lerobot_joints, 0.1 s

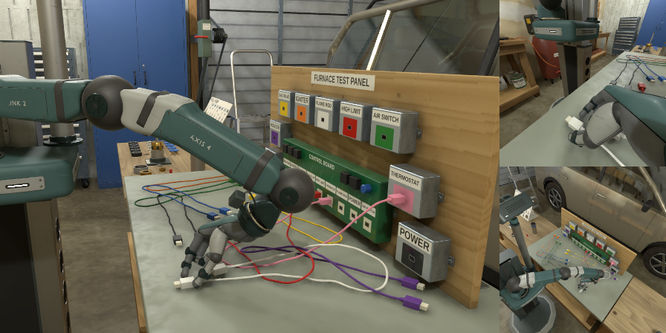R joints -58 81 38 110 -124, 357 405 19, 23 -58 -78, -96 -28 -7, 18, tips 15 24 125, 15 71 125, 6 43 74. Torso joints 658. Base. Camera 1058 288 395, -92 30 -24, 30 95 0
{"j1.pos": -57.9, "j2.pos": 80.9, "j3.pos": 37.7, "j4.pos": 109.5, "j5.pos": -123.9, "grip.pos": 19, "thumb_x.pos": 15.1, "thumb_y.pos": 23.8, "thumb_z.pos": 124.6, "index_x.pos": 15.2, "index_y.pos": 70.9, "index_z.pos": 125.1, "middle_x.pos": 5.9, "middle_y.pos": 43.2, "middle_z.pos": 74.1, "t1.pos": 657.6, "forward.pos": 0.0, "left.pos": 0.0, "turn_left.pos": 0.0}

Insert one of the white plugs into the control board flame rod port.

{"j1.pos": -57.9, "j2.pos": 81.6, "j3.pos": 37.0, "j4.pos": 109.5, "j5.pos": -123.9, "grip.pos": 19, "thumb_x.pos": 15.3, "thumb_y.pos": 24.6, "thumb_z.pos": 123.9, "index_x.pos": 15.1, "index_y.pos": 70.8, "index_z.pos": 125.2, "middle_x.pos": 5.8, "middle_y.pos": 43.7, "middle_z.pos": 73.8, "t1.pos": 657.6, "forward.pos": -0.1, "left.pos": 0.0, "turn_left.pos": 0.0}
